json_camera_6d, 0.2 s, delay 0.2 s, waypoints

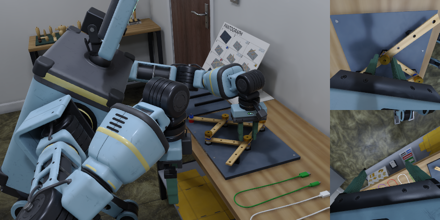R 19 157 783, 8 88 47, 3 -48 88, 110. L 288 92 1218, 7 87 48, -100 8 0, 36. Base. Camera 744, -8 -87 -48
{"right": {"position": [0.019, 0.157, 0.783], "rotation": [-0.996, 0.057, 0.062, 0.027, -0.477, 0.879], "gripper": 0.110}, "left": {"position": [0.288, 0.092, 1.218], "rotation": [0.040, 0.481, -0.876, -0.997, 0.084, 0.000], "gripper": 0.036}, "base": [0.000, 0.000, 0.000]}

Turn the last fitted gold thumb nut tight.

{"right": {"position": [0.019, 0.156, 0.784], "rotation": [-0.997, 0.055, 0.061, 0.027, -0.482, 0.876], "gripper": 0.110}, "left": {"position": [0.288, 0.092, 1.218], "rotation": [-0.443, 0.462, -0.768, -0.893, -0.154, 0.422], "gripper": 0.000}, "base": [0.000, 0.000, 0.000]}
